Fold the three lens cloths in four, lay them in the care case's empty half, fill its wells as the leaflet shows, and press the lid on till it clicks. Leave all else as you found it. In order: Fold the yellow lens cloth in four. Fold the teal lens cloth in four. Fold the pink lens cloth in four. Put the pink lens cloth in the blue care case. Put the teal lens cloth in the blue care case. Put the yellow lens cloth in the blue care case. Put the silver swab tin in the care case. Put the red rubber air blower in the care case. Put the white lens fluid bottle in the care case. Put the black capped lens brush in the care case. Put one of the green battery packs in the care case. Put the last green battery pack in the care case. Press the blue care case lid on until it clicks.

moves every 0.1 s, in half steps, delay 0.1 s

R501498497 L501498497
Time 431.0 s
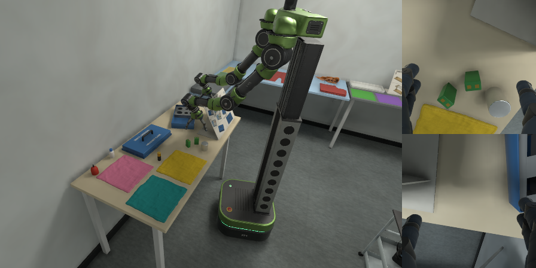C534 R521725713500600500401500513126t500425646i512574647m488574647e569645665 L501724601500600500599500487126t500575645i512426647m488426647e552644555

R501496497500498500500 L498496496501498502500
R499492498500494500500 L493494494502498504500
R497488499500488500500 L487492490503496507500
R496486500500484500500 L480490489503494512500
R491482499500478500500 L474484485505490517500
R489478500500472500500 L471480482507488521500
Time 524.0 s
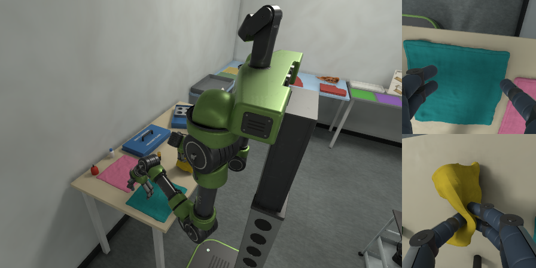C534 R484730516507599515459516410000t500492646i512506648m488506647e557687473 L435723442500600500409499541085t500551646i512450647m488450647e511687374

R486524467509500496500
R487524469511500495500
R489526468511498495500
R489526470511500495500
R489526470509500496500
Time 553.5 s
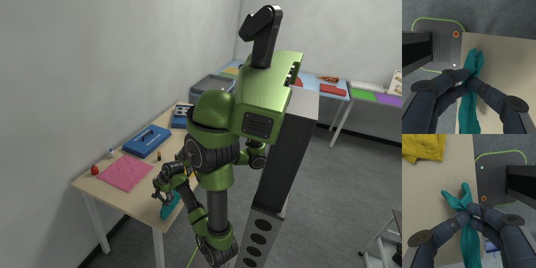C534 R491721469509600496590490456000t500493644i512505646m488506646e586683477 L471721425509600496409510540000t500507645i512493646m488495646e528683349

R551508476 L551506476502500504500
R552512478502500504500 L551512476
R549516477502500504500 L549516477502500504500
R546524480502500504500 L543524479502500504500
R535534485 L532534484
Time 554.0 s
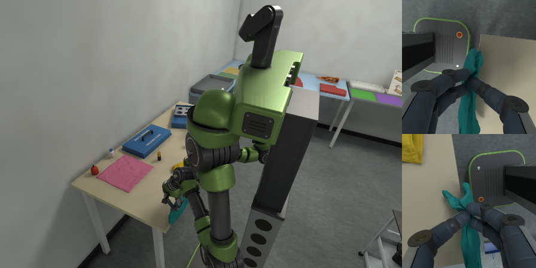C534 R502723464506600497590494456000t500493644i512505646m488506646e596679485 L482723420506600497409507540000t500507645i512493646m488495646e529679336

R522544491501500502500 L520544491
R509550496500500500500 L509550496
R500554500499500498500 L502554499499500498500
R496554502498500494500 L498554501498500496500
R491552504497500493500 L493554503497500493500
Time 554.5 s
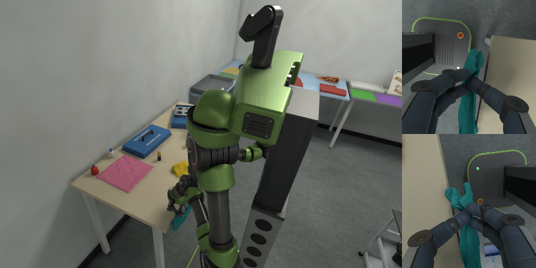C534 R505735463506600497590493457000t500493644i512505646m488506646e598678488 L485734419506600497409507540000t500507645i512493646m488495646e528677333

R480546509497500493500 L482546508496500491500
R470538515496500491500 L469538513496500491500
R460530519494500492500 L458528520496500491500
R455522521494500492500 L455522521496500491500
R451516523496500491500 L450518521496500491500
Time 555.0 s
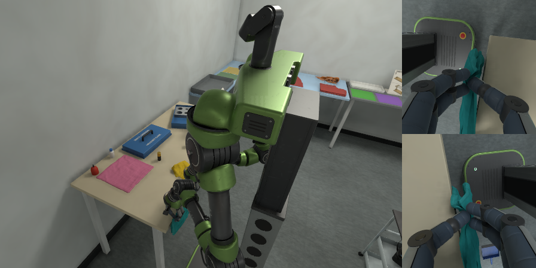C534 R500742465512599494589486457000t500493644i512505646m488506646e591681479 L480742421513599494409514540000t500507645i512493646m488495646e530681343

R451512523497500493500 L450514521497500493500
R451508523497500493500 L448510522497500493500
R451508523498500494500 L451506523498500494500
R449506524498500494500 L451504523498500494500
R449504524498500496500 L451504523498500496500
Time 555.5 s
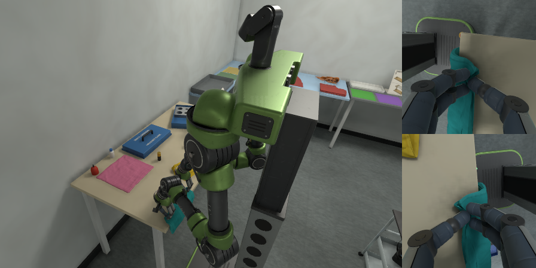C534 R488745471519598491588480458000t500493644i512505646m488506646e579685474 L468745427519598491411521539000t500507645i512493646m488495646e526685356

R449502524498500496500 L449502524498500496500
R451502523498502494500 L449502524498500496500t500472482
R451502523 L451502523498500494500
R451502523498500494500 L451502523498500494500
R451500523498500494500 L450502521498500494500
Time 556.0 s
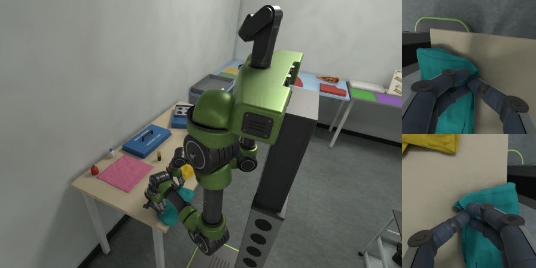C534 R478746476522597489587476457000t500493644i512505646m488506646e566687472 L458746431523597490411525539000t500507645i512493646m488495646e518687367

R451500523498500494500 L450500521498500494500
R451500523498500496500 L450500521
R451500523498500496500 L451500523498500496500
R451500523498500494500 L451500523498500494500
R451500523498500494500 L451500523
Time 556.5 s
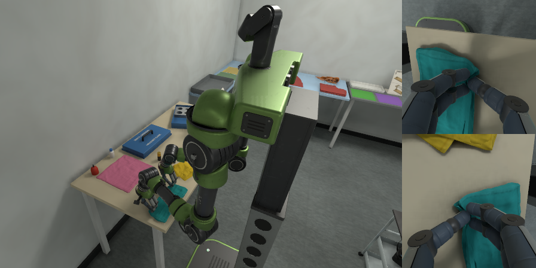C534 R466746481526596487586471458000t500493644i512505646m488506646e552687473 L445746437527596488413529539000t500507645i512493646m488495646e508687377

R453500522498500494500 L453500522498500494500
R457498521 L457500521
R462498518498500496500 L461498516498500496500
R470498515 L469498513
R476498510499500498500 L476498510497500499500
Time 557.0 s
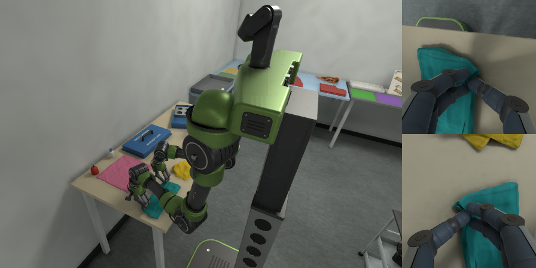C534 R457747485530594486585467459000t500493644i512505646m488506646e540685475 L437747441530594487414533538000t500507645i512493646m488495646e499685385

R483498507 L483498507
R491498504 L491498504
hold
R500500500500500500500
hold
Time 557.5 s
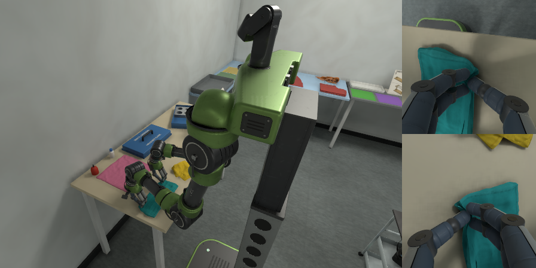C534 R454747487530594486585466459000t500493644i512505646m488506646e537685476 L434746442530594486414533538000t500507645i512493646m488495646e497685386

R502498499
Rt500526484m500478488 L500498500501500497500i500522488m500522488
R501498502499500498500t500514491i500490494m500490494 L498498501t500484489i500512493m500511493
R497498503t500490500i500513500m500512500 L494498502t500508498i500491499m500489499
R493496503498500501500t500473502i500527501m500524501 L493496503t500525501i500476501m500476501
R493494503500500504500t500469502i500531501m500528501 L491494504501498502500t500529502i500473501m500472502
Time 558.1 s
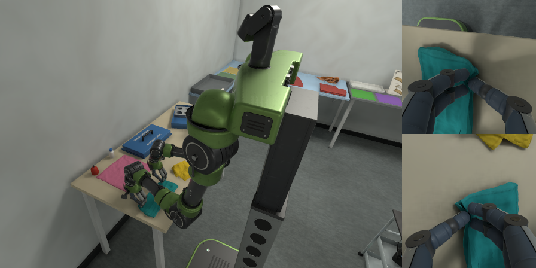C534 R453746487531594485585466459014t500484644i512515646m488515646e536684476 L433746443532594486414534538012t500515644i512485646m488486645e496684387

R491492504502500506500t500479501i500521500m500521500 L491494504502498506500t500521502i500481501
R491492504502500506500i500509500m500511500 L491494504502500506500t500508500i500492500m500491500
R489492505502500506500t500498500m500504500 L491492504502500506500
R489492505502500506500 L489492505502500506500
R489492505502500506500 L489492505502500506500
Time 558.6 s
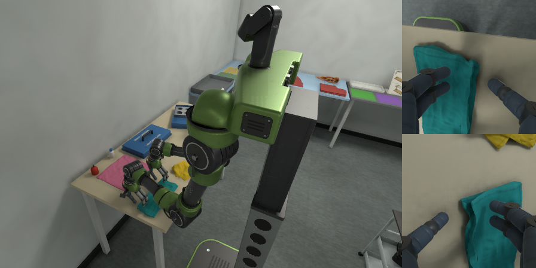C534 R450745488527595486586470459055t500463645i512536647m488535647e536684476 L430745444528595488413531538050t500534645i512467647m488467647e495684387

R489492505504500505500 L490492507502500506500
R491490504505500507500 L492490506503500507500
R493486503504500509500 L492486506504500509500
R494482502505500513500 L494482502505500513500
R496476502506500515500 L496476502506500515500
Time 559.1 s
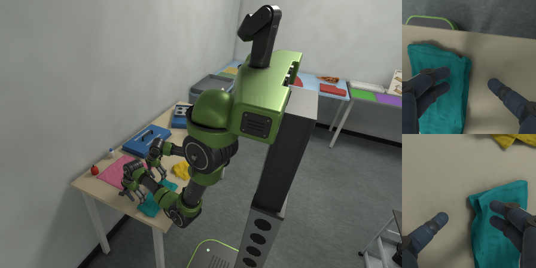C534 R448743489522597489587476458055t500463645i512536647m488535647e537685476 L427743445523597490411525539050t500534645i512467647m488467647e496685387

R502466499509500516500 L501466497508500518500
R507458497510500518500 L507458495508500518500
R515448494509500520500 L515448494509500520500
R520442491509500520500 L520442491509500520500
R524444490508500518500 L524442490508500518500
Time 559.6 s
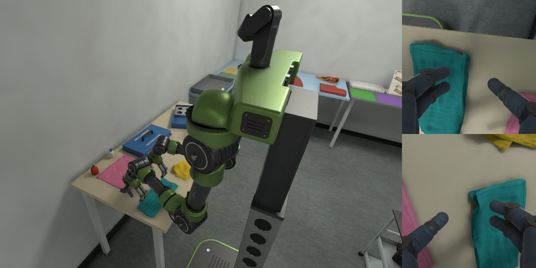C534 R449733489508600496590491457055t500463645i512536647m488535647e546686474 L429734444509600497409509540050t500534645i512467647m488467647e503686381

R526450489508500514500 L525450487506500515500
R526462489506500508500 L525462487504500509500
R523472488502500506500 L524472490502500506500
R514484492502500504500 L515484494
R509492496
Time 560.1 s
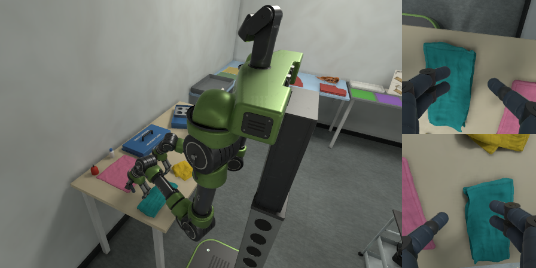C534 R454725487500600499590500456055t500463645i512536647m488535647e554687473 L433726442501600500408501540050t500534645i512467647m488467647e509687376

hold
L502498499
hold
L502496499
R502488499e498490501 L502488499e500490500
R502472499e498472501 L502472499e500474500
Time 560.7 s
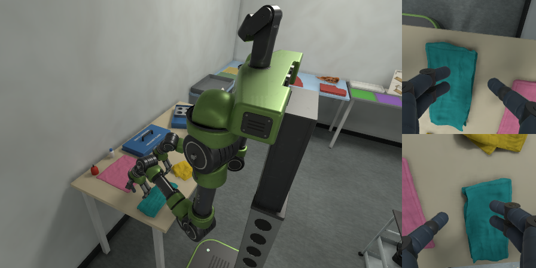C534 R454724487500600500590500456055t500463645i512536647m488535647e554687473 L433724442501600500408501540050t500534645i512467647m488467647e509687376

R502454499e498458501 L502454499e500458500
R502444499e496450500 L502444499e500450500
R502444499e496448500 L502444499e500448500
R502454499e498450501 L502454499e502450499
R502472499e500466500 L502472499e502466499
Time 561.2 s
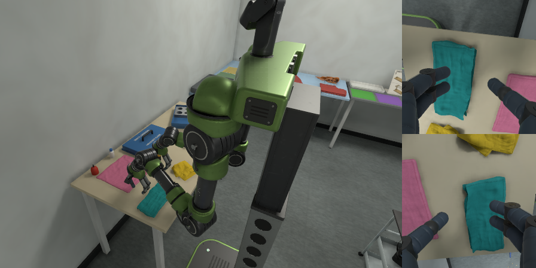C534 R454714487500600500590500456055t500463645i512536647m488535647e554677473 L433714442501600500408501540050t500534645i512467647m488467647e509677376

hold
hold
hold
R501498497500504500500 L498498496
R502500495500508500500 L497498493
R501502493500514500500 L493498488501498502500
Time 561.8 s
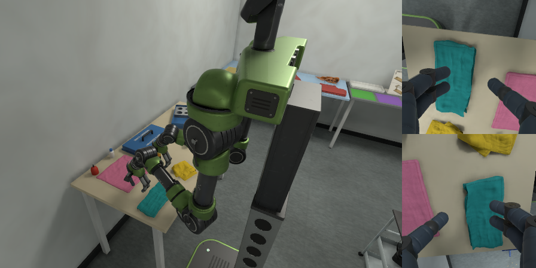C534 R454713487500600500589500455055t500463645i512536647m488535647e554675473 L433713442501600500408501540050t500534645i512467647m488467647e509675376

R503504492500518500500 L491498484501496502500
R504504490500524500500 L489498479500494500500
R505506487500530500500 L485498476500494500500
R504508485500534500500 L484498472500492500500
R504510483501536502500 L481500471501492502500
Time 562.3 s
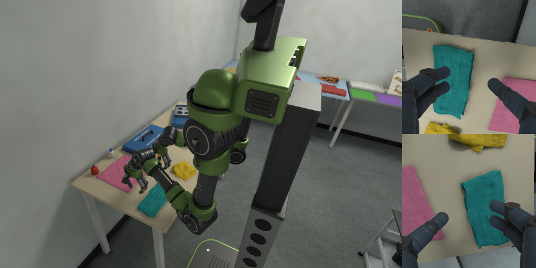C534 R455714485500600499581499441055t500463645i512536647m488535647e553675473 L430713438501600500407501537050t500534645i512467647m488467647e510675375

R503512481503536501500 L480500469501492502500
R505514481502538499500 L480498467500492500500
R504514479500538500500 L482498468500492500500
R504516479500538500500 L482498468500492500500
R502516480500538500500 L482500468501492502500
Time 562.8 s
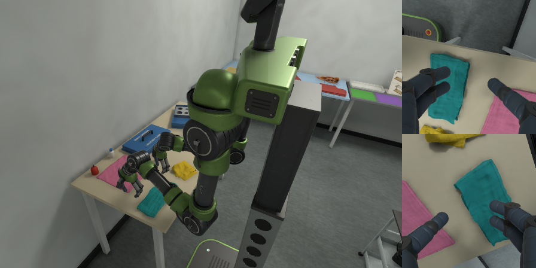C534 R455717481500600500561500421055t500463645i512536647m488535647e551675472 L426713431501600501405500531050t500534645i512467647m488467647e510675375

R501516478500538500500 L480498469501492502500
R501518478500538500500 L480498469498492501500
R501518476500538500500 L480498469498492501500
R500518474500538500500 L482498468498492501500
R499518472500536500500 L482498468500492500500
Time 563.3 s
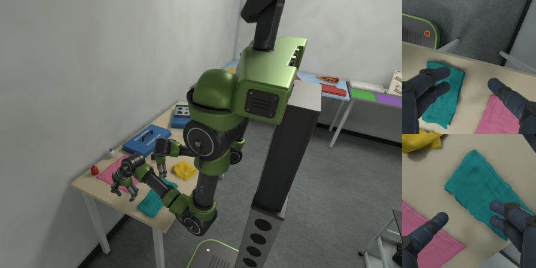C534 R455722475499600500533500405055t500463645i512536647m488535647e546674471 L421713424500600500403500524050t500534645i512467647m488467647e510675374

R499520472500536500500 L480498469500492500500
R498520470500538500500 L480500469500492500500
R498522470499538498500 L480500469501492502500
R496524471500538500500 L482498468501492502500
R496526471500538500500 L482498468500492500500
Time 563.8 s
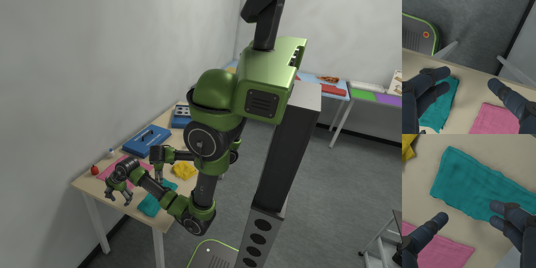C534 R454727469500600500505500400055t500463645i512536647m488535647e539673469 L416713417500600501402500518050t500534645i512467647m488467647e509675374

R496526471500538500500 L482498468500492500500
R496528471500538500500 L482498468498492501500
R496532471500536500500 L482498468498492501500
R500536474500536500500 L482498468500490500500
R501538478500536500500 L483498470500490500500
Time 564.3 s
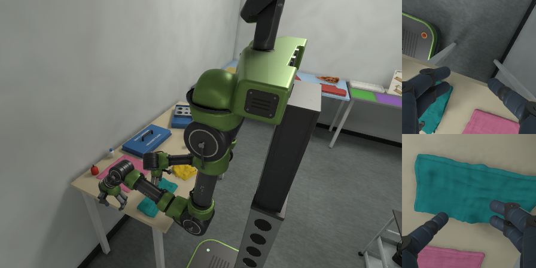C534 R453733463500600501479500402055t500463645i512536647m488535647e532671466 L412713411500600500401500513050t500534645i512467647m488467647e507675375

R501544482498534501500 L483500470500492500500
R500546485498530501500 L485500474500492500500
R501546491 L487498475
R500542496500508500500 L490498481500494500500
R504534498 L492498486
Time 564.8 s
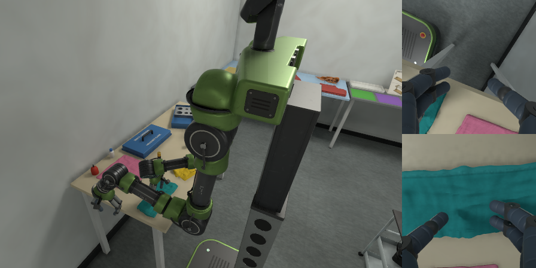C534 R452743459500600500459500409055t500463645i512536647m488535647e527669464 L408713405500600501400500507050t500534645i512467647m488467647e506675375

R504524498 L495498489498496501500
R503512501
L501498497
hold
R502500499
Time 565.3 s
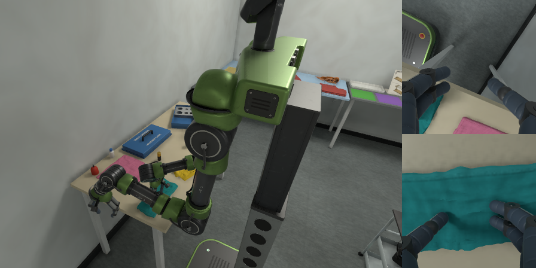C534 R453747459500600500459500409055t500463645i512536647m488535647e526669464 L407713403500600500400500505050t500534645i512467647m488467647e505675375

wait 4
L503498501
hold
hold
R503500501 L503498501
R503502501
R503504501
R503506501
L503498501
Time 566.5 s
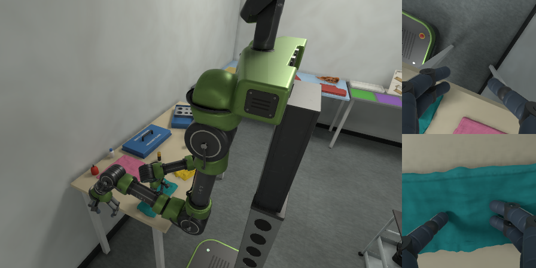C534 R453748459500600500459500409055t500463645i512536647m488535647e526669464 L407713403500600500400500505050t500534645i512467647m488467647e505675375

R503504501
R502506499
R502506499
R503506501
hold
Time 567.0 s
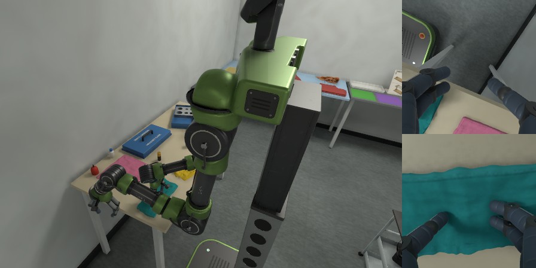C534 R453749459500600500459500409055t500463645i512535647m488535646e526668464 L407713403500600500400500505050t500534645i512467647m488467647e505674375

Ri500501500
hold
Rt500501500
hold
Rt500505500i500495500m500496500
R503504501
Rt500505500m500495500
Rt500505500i500496500m500496500
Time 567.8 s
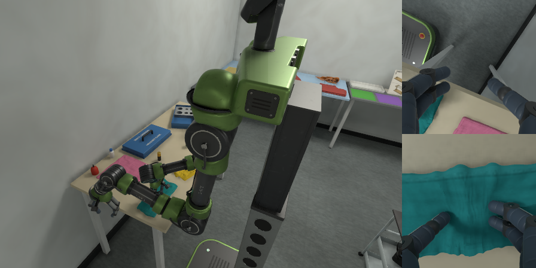C534 R452749459499600500459499409048t500467645i512532646m488532646e526668464 L407713403500600500400500505050t500534645i512467647m488467647e505675375

Rt500505500i500496500m500496500
Rt500505500i500496500m500496500
Rt500505500i500496500m500496500
Rt500505500i500496500m500496500
Rt500505500i500496500m500496500
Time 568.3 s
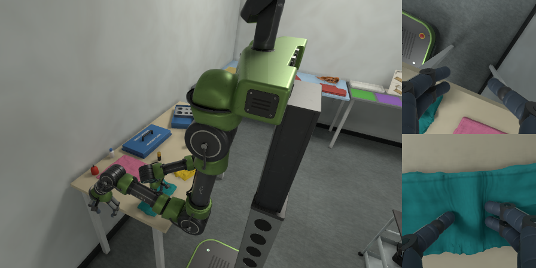C534 R452749459499600500459500409038t500473645i512528646m488528646e526668464 L407713403500600500400500505050t500534645i512467647m488467647e505675375

Rt500505500i500496501m500496501
Rt500505500i500496501m500496501
R504506500t500505500i500496500m500496500
Rt500505500i500495500m500495500
R505506502t500505500i500495500m500495500
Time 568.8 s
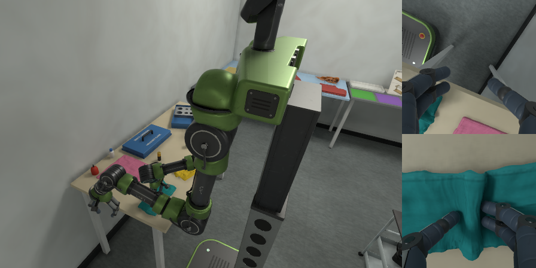C534 R452749459499600500459500409026t500480645i512523646m488523646e525668464 L407713403500600500400500505050t500534645i512467647m488467647e505674375

R505504502t500505500m500496500
Rt500505500i500496500m500496500
Rt500505500i500496500m500496500
Rt500505500i500496500m500496500
Rt500505500i500496501m500496501
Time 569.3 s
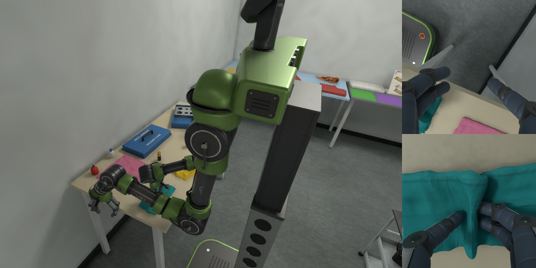C534 R452749459499600500458500409012t500488646i512517646m488517646e525668464 L407713403500600500400500505050t500534645i512467647m488467647e505675375

R504506500t500505500i500496501m500496501
Rt500505500i500496500m500496500
R505506502t500506500i500495500m500495500
Rt500506500i500495500m500495500
R505506502t500501499i500494500m500495500
